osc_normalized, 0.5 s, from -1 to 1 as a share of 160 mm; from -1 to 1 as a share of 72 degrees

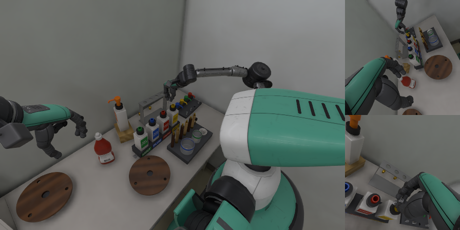R 542 -176 268, 0 -1 -100, 99 -14 0, 4, tips 15 34 124, 23 52 125, 6 55 125, -10 41 60, -22 41 54. L 430 329 463, 0 0 -100, -35 94 0, 53, tips 16 -13 125, 24 -81 126, 7 -81 126, -10 -40 66, -21 -39 60. Base. Camera 97 348 800, 45 -57 -69, -74 -67 7

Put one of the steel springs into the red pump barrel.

[-0.002, 0.241, -0.102, -0.001, -0.002, 0.088, 1.00, 0.000, 0.000, 0.000, 0.000, 0.000, 0.000, 0.000, 0.000, 0.000, 0.000, 0.000, 0.000, 0.000, 0.000, 0.000, 0.000, 0.000, 0.000, 0.000, 0.000, 0.000, -0.12, 0.000, 0.000, 0.000, 0.000, 0.000, 0.000, 0.000, 0.000, 0.000, 0.000, 0.000, 0.000, 0.000, 0.000, 0.000, 0.000, 0.000, 0.000]
